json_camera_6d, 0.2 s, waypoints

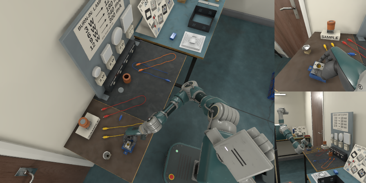R -54 317 1100, -23 86 46, -91 -36 22, 13, tips 17 28 124, 15 67 125, 7 44 64, -10 42 58, -22 40 53. Base. Camera 1185, -7 -42 -91
{"arm": {"position": [-0.054, 0.317, 1.100], "rotation": [-0.358, 0.364, -0.860, -0.905, -0.362, 0.224], "gripper": 0.013, "thumb": [0.017, 0.028, 0.124], "index": [0.015, 0.067, 0.125], "middle": [0.007, 0.044, 0.064], "ring": [-0.010, 0.042, 0.058], "little": [-0.022, 0.040, 0.053]}, "base": [0.000, 0.000, 0.000]}

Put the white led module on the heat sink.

{"arm": {"position": [-0.054, 0.317, 1.100], "rotation": [-0.358, 0.364, -0.860, -0.905, -0.362, 0.224], "gripper": 0.019, "thumb": [0.016, 0.023, 0.124], "index": [0.015, 0.072, 0.125], "middle": [0.006, 0.044, 0.067], "ring": [-0.010, 0.041, 0.060], "little": [-0.022, 0.040, 0.054]}, "base": [0.000, 0.000, 0.000]}
